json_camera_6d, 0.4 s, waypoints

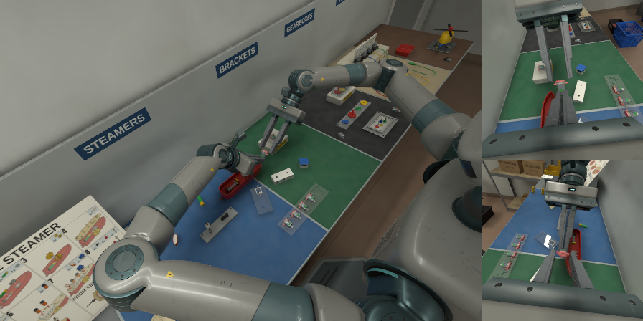R 96 -48 871, -43 88 21, -71 -47 52, 36. L 67 -2 875, 57 3 82, 72 48 -51, 5. Base. Camera 786, -11 -64 -76
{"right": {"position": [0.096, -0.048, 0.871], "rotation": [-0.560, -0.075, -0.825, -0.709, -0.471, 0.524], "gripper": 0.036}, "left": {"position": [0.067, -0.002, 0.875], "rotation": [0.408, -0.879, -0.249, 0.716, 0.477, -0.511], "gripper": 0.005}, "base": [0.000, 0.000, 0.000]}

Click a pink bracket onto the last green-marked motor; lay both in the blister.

{"right": {"position": [0.123, -0.085, 0.873], "rotation": [-0.672, 0.219, -0.707, -0.706, -0.478, 0.522], "gripper": 0.036}, "left": {"position": [0.101, 0.007, 0.865], "rotation": [0.308, -0.950, -0.047, 0.800, 0.285, -0.529], "gripper": 0.000}, "base": [0.000, 0.000, 0.000]}
